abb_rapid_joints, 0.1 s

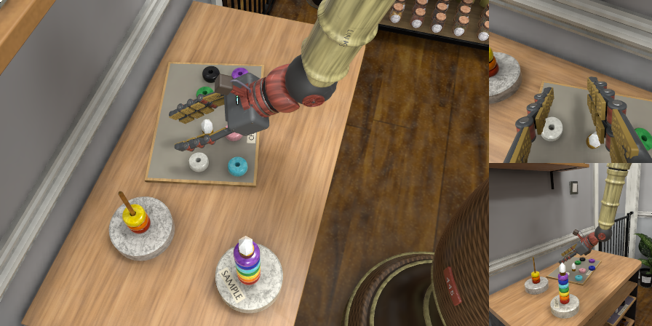R joints 37 26 44 94 145 41 -3, 637 -326 110, 80 -14 -58, -3 -98 19, 49. Torso joints 252. Camera 538 169 830, -1 -50 -87, -100 9 -4
MoveAbsJ [37.0,26.5,43.6,94.2,145.3,41.2,-2.8], vmax, fine, tool0;
g_MoveTo 49.1;
Set_torso [251.9];

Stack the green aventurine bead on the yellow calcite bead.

MoveAbsJ [39.8,27.7,44.1,91.8,152.0,39.3,-4.6], vmax, fine, tool0;
